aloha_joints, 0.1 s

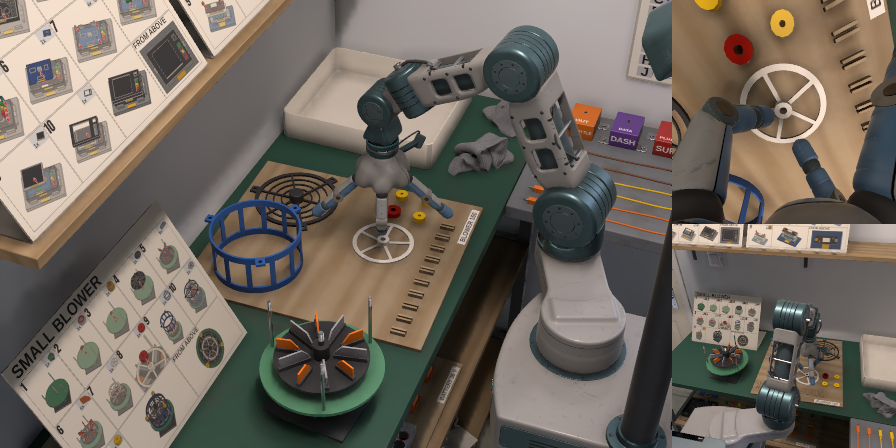R joints 70 -61 19 110 0 52 -117, 475 -214 926, -1 1 -100, -31 95 1, 34, tips 0 -27 157, 124 0 138, 0 26 158, -124 0 138. Torso joints 591. Base. Camera -26 1258 2218, 29 -71 -64, -93 -36 -2
[1.223, -1.060, 0.331, 1.915, -0.006, 0.904, -2.042, 0.21, 0.000, -0.027, 0.157, 0.124, 0.000, 0.138, 0.000, 0.026, 0.158, -0.124, 0.000, 0.138, 0.591, 0.000, 0.000, 0.000]

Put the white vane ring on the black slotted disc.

[1.227, -1.059, 0.380, 1.941, -0.007, 0.819, -2.048, 0.21, 0.000, -0.027, 0.157, 0.124, 0.000, 0.138, 0.000, 0.026, 0.158, -0.123, 0.000, 0.138, 0.591, 0.000, 0.000, 0.000]
